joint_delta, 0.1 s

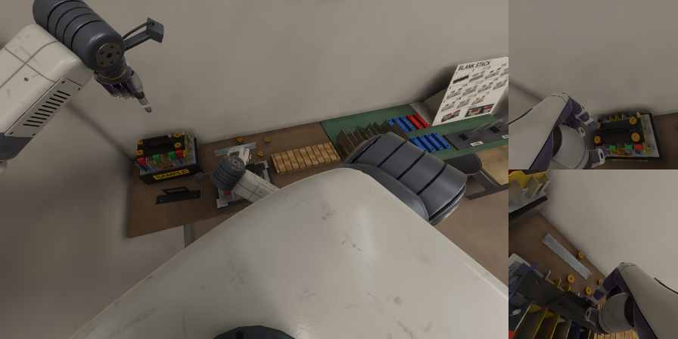R joints -4 8 -29 128 -39 -104 40, 394 -202 162, -5 -27 -96, 87 -49 9, 0, tips 15 40 124, 17 52 125, 7 45 62, -10 42 56, -22 42 51. L joints 85 12 -72 92 49 -98 72, 587 -37 418, 0 0 -100, -100 -2 0, 15, tips 15 -26 124, 15 -68 126, 7 -44 74, -10 -40 66, -22 -39 59. Torso joints 889. Base. Head -38 61. Camera 102 -40 732, 38 -30 -87, -61 -79 0

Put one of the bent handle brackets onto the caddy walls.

R474516470504447543549500t501511496i502487495m500500500r500499501l500500500 L500500500501500499501500t500500500i500501500m500500500r500500500l500500500
